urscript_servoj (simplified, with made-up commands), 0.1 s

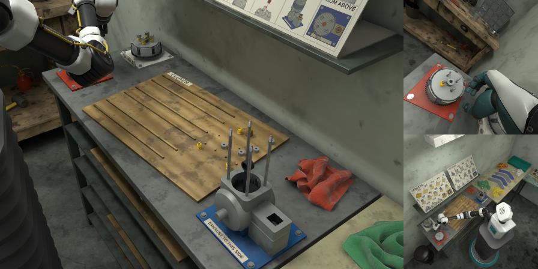R joints 26 34 81 43 -73 -18, 549 -436 120, 0 0 -100, 98 22 0, 21, tips 15 29 124, 24 65 125, 6 65 125, -10 41 66, -21 39 60. Torso joints 449. Base. Camera -830 -290 759, 74 -29 -61, -37 -93 0
servoj([0.4499, 0.5949, 1.4143, 0.7528, -1.2670, -0.3099])
rq_move(198)
set_thumb([0.015, 0.029, 0.124])
set_index([0.024, 0.065, 0.125])
set_middle([0.006, 0.065, 0.125])
set_ring([-0.010, 0.041, 0.066])
set_little([-0.021, 0.039, 0.060])
set_torso([0.449])
set_base([0.000, 0.000, 0.0000])

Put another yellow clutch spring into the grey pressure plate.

servoj([0.4447, 0.6011, 1.4180, 0.7604, -1.2643, -0.3092])
rq_move(197)
set_base([-0.003, -0.004, -0.0451])
